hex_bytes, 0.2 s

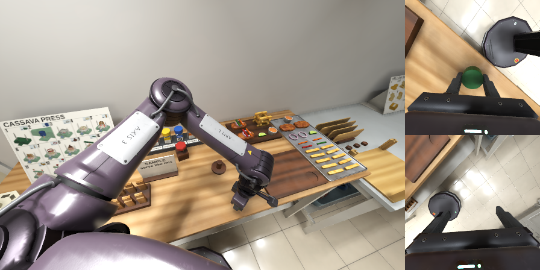R 579 351 33, 0 100 0, 94 0 -34, 110. L 154 602 208, 0 100 0, -64 0 -77, 47. Base. Head 20 44. Camera 620, 0 70 71, 100 0 0

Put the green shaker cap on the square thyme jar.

8008008008008008000007F47FF68A8008008009E9800800800800800
